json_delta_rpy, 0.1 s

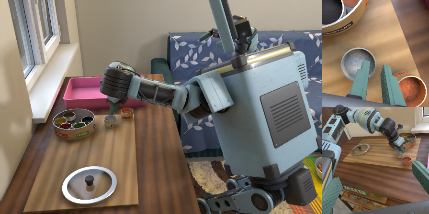R 365 -61 1196, 1 95 -30, 100 -3 -6, 110. L 512 398 902, 32 14 -94, 41 -91 0, 19. Base. Camera -639 995 1625, 70 -53 -48, -60 -80 1

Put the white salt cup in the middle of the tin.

{"left": {"position": {"x": 0.0, "y": -0.2, "z": -6.3}}}
